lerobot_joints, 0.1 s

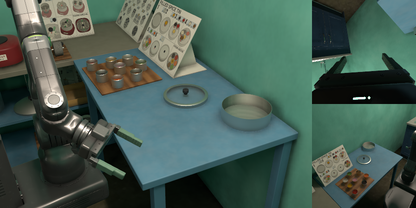R joints 97 -4 126 88 43 74, 174 -313 160, 61 -68 -41, 77 63 10, 110. Torso joints 337. Base. Camera -105 -955 743, 42 74 -52, 86 -51 -4
{"j1.pos": 96.7, "j2.pos": -3.9, "j3.pos": 126.5, "j4.pos": 88.0, "j5.pos": 43.1, "j6.pos": 73.7, "grip.pos": 100, "t1.pos": 337.4, "forward.pos": 0.0, "left.pos": 0.0, "turn_left.pos": 0.0}

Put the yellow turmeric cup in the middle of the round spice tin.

{"j1.pos": 92.9, "j2.pos": -5.6, "j3.pos": 125.7, "j4.pos": 79.3, "j5.pos": 46.3, "j6.pos": 80.4, "grip.pos": 100, "t1.pos": 337.4, "forward.pos": -0.1, "left.pos": -0.1, "turn_left.pos": 0.0}
